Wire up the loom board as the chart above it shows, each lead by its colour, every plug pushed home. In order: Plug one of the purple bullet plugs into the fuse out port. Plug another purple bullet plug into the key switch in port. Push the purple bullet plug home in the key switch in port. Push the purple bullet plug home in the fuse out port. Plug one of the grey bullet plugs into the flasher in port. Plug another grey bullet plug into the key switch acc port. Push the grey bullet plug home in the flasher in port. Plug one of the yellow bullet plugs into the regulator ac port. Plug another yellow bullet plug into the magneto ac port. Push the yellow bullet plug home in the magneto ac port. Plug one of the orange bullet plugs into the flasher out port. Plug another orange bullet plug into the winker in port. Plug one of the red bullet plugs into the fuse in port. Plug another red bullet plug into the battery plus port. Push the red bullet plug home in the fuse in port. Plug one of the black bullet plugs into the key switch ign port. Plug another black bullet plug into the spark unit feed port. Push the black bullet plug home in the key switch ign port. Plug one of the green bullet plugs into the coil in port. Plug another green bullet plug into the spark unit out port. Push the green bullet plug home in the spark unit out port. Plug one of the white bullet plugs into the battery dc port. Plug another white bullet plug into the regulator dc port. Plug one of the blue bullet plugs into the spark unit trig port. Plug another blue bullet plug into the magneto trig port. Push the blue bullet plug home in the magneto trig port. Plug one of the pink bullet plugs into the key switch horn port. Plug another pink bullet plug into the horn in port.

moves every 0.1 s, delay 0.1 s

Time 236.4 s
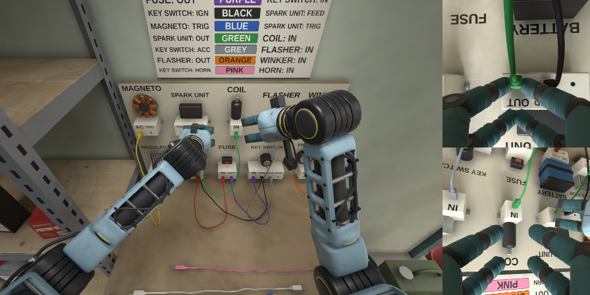C541 R520577354473561574406500465023t518481631i519520631m481519631r481480631e554609278 L481600379505539592400498506005t519510629i519489630m481495630r481505629e426605279 E500541

L499499503505498499500
L498498505510495498500m500542456
L498499507512495498500
L498500508510496499500
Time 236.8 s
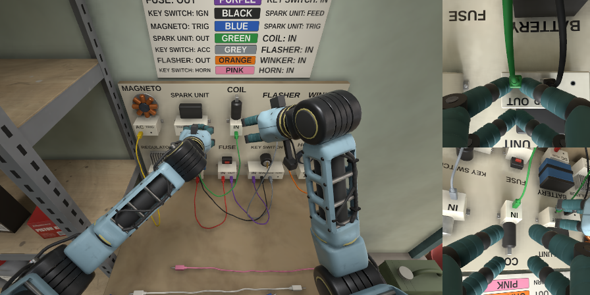C541 R520577354473561574406500465023t518481631i519520631m481519631r481480631e554609278 L481600380503535594400499503004t519510629i519489630m481496629r481504629e427606279 E500541

L498500508506497499500
L497501512
L497501514
L497502516
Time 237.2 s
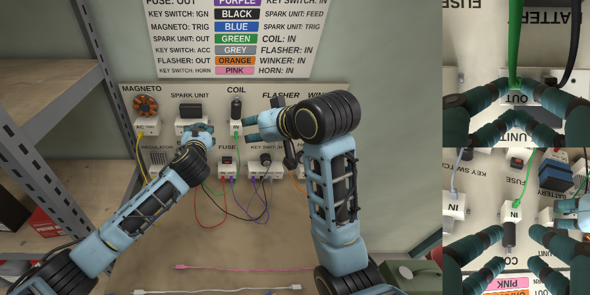C541 R520577355473561574406500465023t518481631i519520631m481519631r481480631e554609279 L481599382500527596400500500004t519509628i519489630m481496629r481504629e428607279 E500541

hold
L497502510
hold
hold
